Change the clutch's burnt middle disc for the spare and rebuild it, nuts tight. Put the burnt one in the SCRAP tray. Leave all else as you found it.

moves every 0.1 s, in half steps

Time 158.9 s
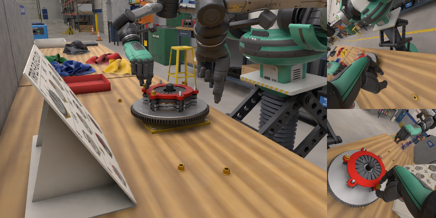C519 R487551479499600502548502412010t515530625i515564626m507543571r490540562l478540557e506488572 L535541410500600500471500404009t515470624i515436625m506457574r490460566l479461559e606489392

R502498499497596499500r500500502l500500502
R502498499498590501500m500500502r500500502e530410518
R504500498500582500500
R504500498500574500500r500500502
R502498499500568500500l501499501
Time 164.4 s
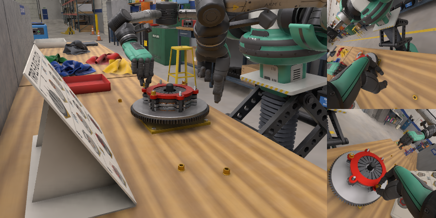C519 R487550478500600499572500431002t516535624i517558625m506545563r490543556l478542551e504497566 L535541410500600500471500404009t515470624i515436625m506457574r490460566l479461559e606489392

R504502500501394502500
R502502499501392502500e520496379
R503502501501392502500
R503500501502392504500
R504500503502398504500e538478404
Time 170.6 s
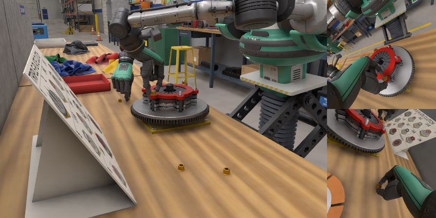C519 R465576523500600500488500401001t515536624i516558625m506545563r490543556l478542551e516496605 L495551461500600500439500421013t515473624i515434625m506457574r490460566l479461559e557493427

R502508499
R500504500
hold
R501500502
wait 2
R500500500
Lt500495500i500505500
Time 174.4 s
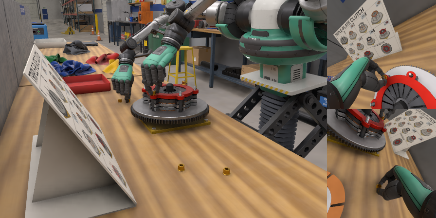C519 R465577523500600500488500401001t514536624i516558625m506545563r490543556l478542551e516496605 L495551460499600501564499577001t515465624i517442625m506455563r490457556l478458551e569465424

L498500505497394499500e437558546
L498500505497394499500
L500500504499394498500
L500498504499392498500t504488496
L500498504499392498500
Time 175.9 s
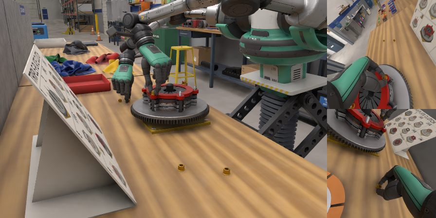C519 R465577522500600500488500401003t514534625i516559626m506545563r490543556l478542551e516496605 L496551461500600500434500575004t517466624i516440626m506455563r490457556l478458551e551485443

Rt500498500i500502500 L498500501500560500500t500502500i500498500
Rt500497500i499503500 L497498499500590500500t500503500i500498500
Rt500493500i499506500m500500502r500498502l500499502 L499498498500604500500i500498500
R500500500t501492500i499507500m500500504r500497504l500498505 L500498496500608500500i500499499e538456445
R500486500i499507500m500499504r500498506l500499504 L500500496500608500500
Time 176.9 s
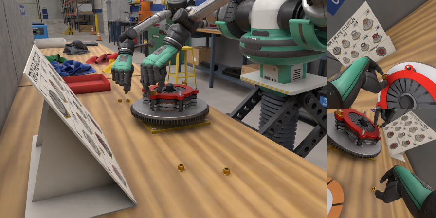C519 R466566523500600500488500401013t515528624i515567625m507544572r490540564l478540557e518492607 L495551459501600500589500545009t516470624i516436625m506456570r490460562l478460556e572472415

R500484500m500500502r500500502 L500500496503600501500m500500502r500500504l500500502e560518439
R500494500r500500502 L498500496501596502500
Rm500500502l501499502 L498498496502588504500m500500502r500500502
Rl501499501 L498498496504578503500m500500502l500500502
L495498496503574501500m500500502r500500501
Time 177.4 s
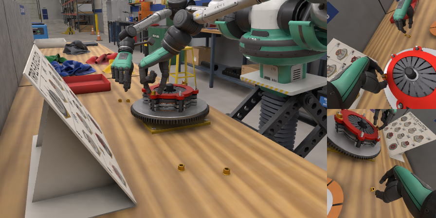C519 R466565523500600500488500401012t515528625i515565625m507544574r490540566l479539560e518492607 L495551459500600499594500465009t516470624i516436625m507457572r490460565l478461558e584478403

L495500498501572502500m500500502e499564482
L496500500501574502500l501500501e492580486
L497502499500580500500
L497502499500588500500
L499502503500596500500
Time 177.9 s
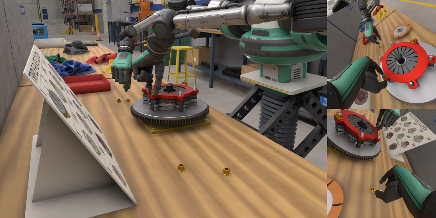C519 R466565522500600500488500401012t515528625i515565625m507544574r490540566l479539559e518491607 L495551459500600500545500411009t516470624i516436625m507457574r490460566l479461559e580495402

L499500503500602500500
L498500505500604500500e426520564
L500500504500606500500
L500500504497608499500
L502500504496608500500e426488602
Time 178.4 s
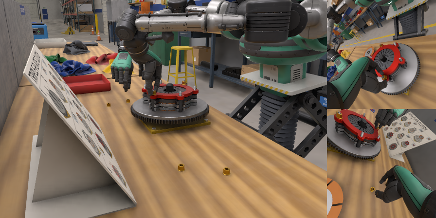C519 R465565523500600500488500401012t515528625i515565625m507544574r490540566l479539559e518492607 L495551460500600501452501412009t516470624i516436625m507457574r490460566l479461559e562501419

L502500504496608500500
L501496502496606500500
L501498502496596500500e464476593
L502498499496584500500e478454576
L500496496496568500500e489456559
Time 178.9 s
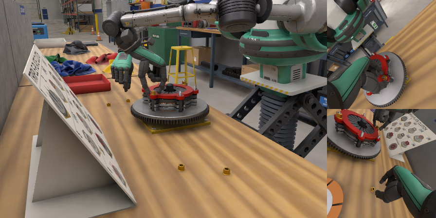C519 R465565523500600500488500401012t515528625i515565625m507544574r490540566l479539559e518492607 L495551461500600501402501480009t516470624i516436625m507457574r490460566l479461559e550495443

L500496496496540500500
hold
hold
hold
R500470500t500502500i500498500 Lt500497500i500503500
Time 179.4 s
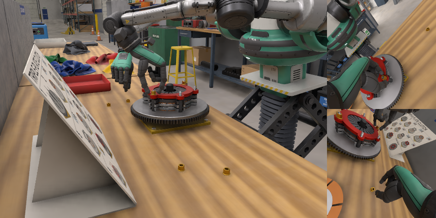C519 R466565523500600500488500401012t515528625i515565625m507544574r490540566l479539559e518492607 L495551460500600499400500491009t516470624i516436625m507457574r490460566l479461559e549492447

R500440500t500507499i501494499m500499499r500500499l500500499 L501500502500498500500t499496500i500504500
R500416500t500501500i500499500m499500500r499500500l500500501e509474509 L501500502501496502500i500504500
R503408501500502500500l500500501e514470508 L502500499501494502500t499496500i500504500
R505414504500512500500m500500501r500500501l500500501e517474514 L502498499500486500500t500496500i500504500
R509438513501522497500e524484523 L502502499500472500500t500498500i500499500e501514481
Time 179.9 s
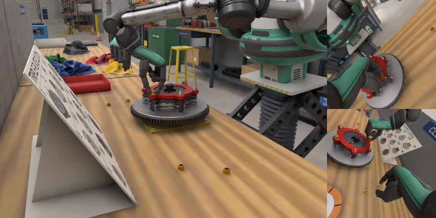C519 R466544523500600500482500402010t515529624i515564625m506544574r490540566l478539560e521486610 L495551461500600500402500483002t514466625i516441626m507457574r490460566l479461559e549492446

R512466518501530497500e524500528 L499500498500438500500t501495498i501504498
R513488520500534500500e527512533 L501500497500408500500t502490496i502510496m500500497r500500497l500500498
R515500519500536500500 L501500497502394499500t502487495i502515495
R515496519500536500500 L501498497503392501500i502513496m500500497r500500497l501500497
R517500518502536499500e524520528 L501498497503390501500m500500497r500500497
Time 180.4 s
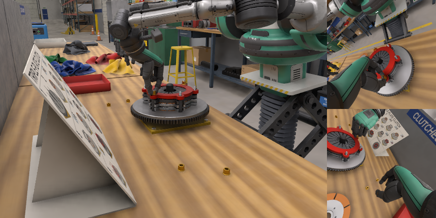C519 R470541529500600500452500412010t515529625i515564625m507544575r490540567l478539560e529488618 L495551460500600499448499414000t514464623i516441625m507457571r490460563l479461557e557492427

R515500519502536499500 L500498496503392501500t503488496m500500497r500500497l501500498
R514500522502536499500 L500498496503394501500m500500497r500500497l500500498
R513498520500536500500 L500498496503398501500
R515500519500538500500 L502498495501404502500m500500497r500500497l500500498
R515500519500538500500 L502498495501408502500e559454463
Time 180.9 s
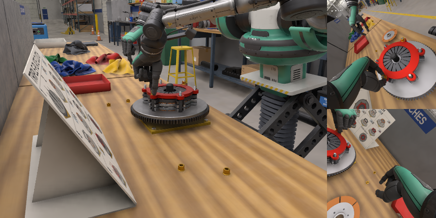C519 R473541534500600500425500434010t515529625i515564625m507544575r490540567l478539560e534493624 L495551460501600499537499407000t515463623i516440625m507456566r490460559l479460554e575487407

R513498520500536500500e508508507 L502498495501414502500m500500497r500499498l500499498e548436483
R515500519502536499500 L502498495501420502500
R515500519502534499500 L502498495501426502500t501489497m500499498r499499499l500499498e524440507
R514500517500532500500 L503498496501428502500e513436523
R510498515500528500500 L501498497500434500500i502514495m500499498r500499499l500499499
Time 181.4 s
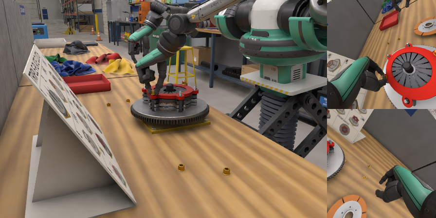C519 R477541539500600499408500460010t515529625i515564625m507544575r490540567l478539560e538496626 L495551459500600501589500454000t516463624i516440625m507455564r490459557l478459551e583471407

R509498511502522499500 L503496496500440500500
R508502510502518499500 L503498496499440498500e491434558
R507500508502516499500 L504500498499436498500t500489496r499499499e490482524
R507498505500514500500 L502500499499430498500e485520494
R506498503500510500500 L501500497500422500500e475540488
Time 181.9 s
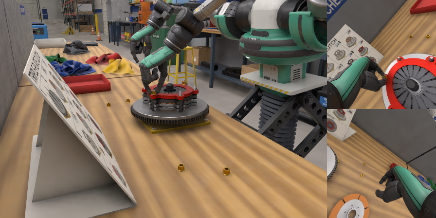C519 R479541542500600499403500475010t515529625i515564625m507544575r490540567l478539560e538496627 L495551459500600500599500511001t516464624i517441625m507455562r490458556l478458551e580460416

R505500504500508500500 L500500500500412500500e461550496
R502500504 L500500500499404498500
L498500501499400498500
L498500501497396499500
L497500504497394499500t502486495i501511496r500499499e438534562
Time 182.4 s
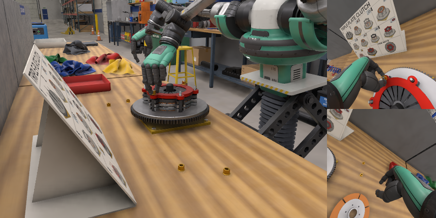C519 R479541542500600499403500477010t515529625i515564625m507544575r490540567l478539560e538496627 L495551460499600500553500585002t514465624i517443625m507455562r490458556l478458551e567468424

L497500504499392498500e438562550
L499500503501392497500
L499500503499392498500e458542560
L499500503500392500500
L502498504500390500500e472540549
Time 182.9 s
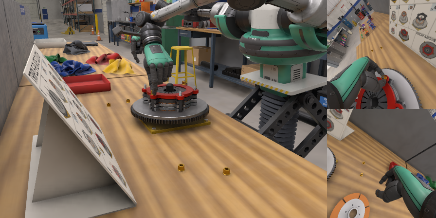C519 R479541542500600500403500477010t515529625i515564625m507544575r490540567l478539560e538496627 L495551460499600500457500590001t514464623i516441625m507455562r490457556l478458551e554481438

L504498503500404500500t505488496
L503500501500444500500
hold
hold
hold
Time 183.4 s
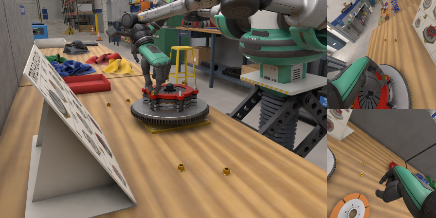C519 R479541542500600500403500477010t515529625i515564625m507544575r490540567l478539560e538496627 L495551461500600499429500570001t516465624i516442625m507455562r490457556l478458551e551486443

Lt500492497i501508497
L500498500500504500500t500498499i500502499
L501498502500514500500t500501500i500499500
L501498502500528500500t500501500i500498500
L500500500502560499500t500502500i500498500
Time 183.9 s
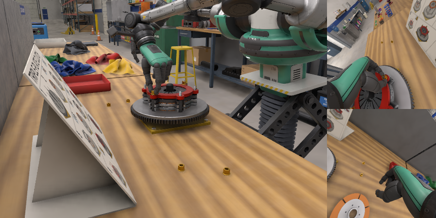C519 R479541542500600500403500477010t515529625i515564625m507544575r490540567l478539560e538496627 L495551461500600500441500581004t516466624i516439625m507455562r490457556l478458551e552485442

L499500498502590499500t500502500i500498500e520460466
L498498496500604500500t500502500
L500498496500606500500
L500498496500606500500m500500502r500501501l500501501e544462439
L503500496501606502500t499501500i499499500m500503504r500501502
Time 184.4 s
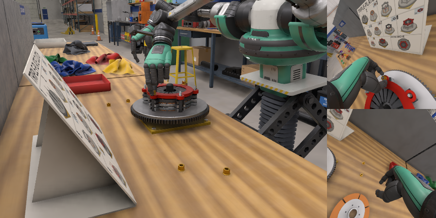C519 R479541542500600499403500477010t515529625i515564625m507544575r490540567l478539560e538496627 L495551460500600500532500595007t516468624i516438625m507455563r490458556l478459551e560475430

L503500496501606502500m500501507r500502506l501502505e558478427
L503500496501606502500
L502498495500604500500m500500503r500501504e565498428
L502500495502602499500t500501501m499500502r500500504l500500503
L501500497503598501500m499500504r500500502l500500502e562516438
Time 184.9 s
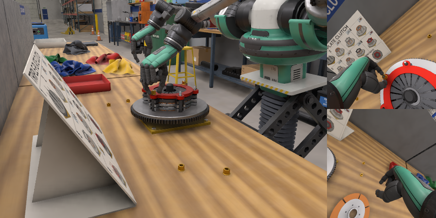C519 R479541542500600499403500477010t515529625i515564625m507544575r490540567l478539560e538496627 L495551459501600500596499528008t515470624i515436625m506457570r490459563l478461557e576473411

L500500496504594503500m499499504r500500502
L498498496503586501500m500500502r500500502l500500502
L496496497501578502500m500500502
L495498498502572504500
L495500498503572501500e505560479
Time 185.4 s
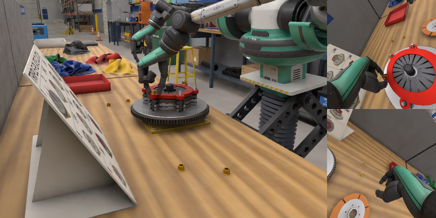C519 R479541542500600499403500477010t515529625i515564625m507544575r490540567l478539560e538496627 L495550459500600499589500454009t515470625i515436625m506457574r490459566l478461559e584480402

L495500498502574499500l501500500e493584483
Re499496498 L497502499500580500500
L500504500500588500500
L497498504501594502500
L500504504500600500500
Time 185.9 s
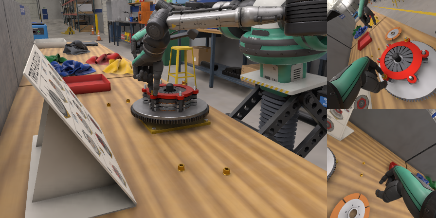C519 R479541542500600500403500477010t515529625i515564625m507544575r490540567l478539560e538495627 L495551459500600500529500404009t515470625i515436625m506457574r490459566l479461559e578496403

L497500504500604500500
L499500503500606500500e419510577
L500500504498606501500
L502498504496608500500e426490602
L502498504496608500500
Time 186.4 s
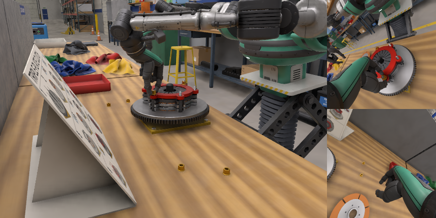C519 R479540542500600500403500477010t515529625i515564625m507544575r490540567l478539560e538496627 L495551460500600501437501422009t515470625i515436625m506457574r490459566l479461559e558500424

L501496502496606500500
L501500502496598500500e462476596
L500498500496586500500e476456580
L500496496496572500500e487456560
L502496495496542500500
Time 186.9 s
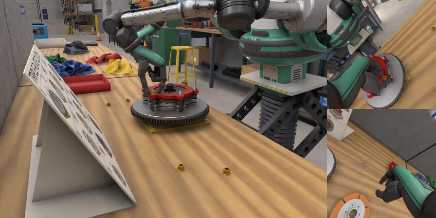C519 R479541542500600500403500477010t515529625i515564625m507544575r490540567l478539560e538496627 L495551461500600500401500488009t515470625i515436625m506457574r490459566l479461559e549493446

hold
L501500497498502501500
L499500498500500500500
hold
hold
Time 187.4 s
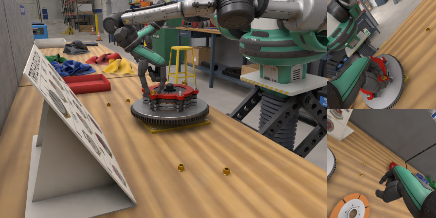C519 R479541542500600500403500477010t515529625i515564625m507544575r490540567l478539560e538496627 L495551460500600500400500491009t515470625i515436625m506457574r490459566l479461559e549492447

L501500502t500496500i501503500
L501500502500498500500t500494500i501505500
L500500500500496500500t500494500
L500500500500494500500t500494500i500505500
L500498500500486500500t500497499i500503499
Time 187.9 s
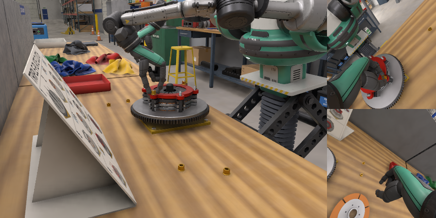C519 R479541542500600500403500477010t515529625i515564625m507544575r490540567l478539560e538496627 L495551461500600500401500487002t515465625i516440626m506457574r490459566l479461559e549492447

L502500499500472500500t501492497i501508497m500500499r500500499l500500499e505510479
L501500497500440500500t501487495i502513495m500500497r500500497l500500497
L501500497501408502500t501485494i502513495
L501500497501394502500t502485495m500500497r500500497
L501498497503390501500i502513495m500500497r500500497l501499498
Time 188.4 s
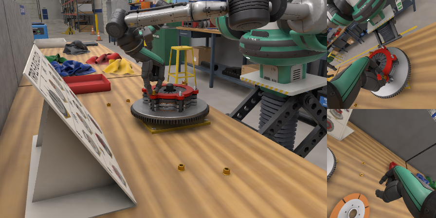C519 R479541542500600499403500477010t515529625i515564625m507544575r490540567l478539560e538496627 L495551460500600499432499426000t513464624i516441625m506457571r490459562l479461556e554494432

L500498496503390501500t504486496m500500497l501499498
L500498496503392501500m500500497r500500497l501499498e572482403
L500498496503396501500m500500497l500500498
L500498496503398501500m500500497r500499497l500500498e574466432
L500498496503402501500
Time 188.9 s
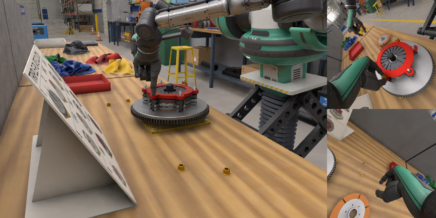C519 R479541542500600499403500477010t515529625i515564625m507544575r490540567l478539560e538496627 L495551460501600499521499402000t515463624i516440625m506456566r490459558l479460553e572488409

L500498496503408501500m500500497r500499498l500499498
Re499500498 L500498496501414502500e548442483
L502498495501420502500
L502498495501426502500m500499499r500499499l500499499e524440507
L501498497501430502500t500488495e513434523
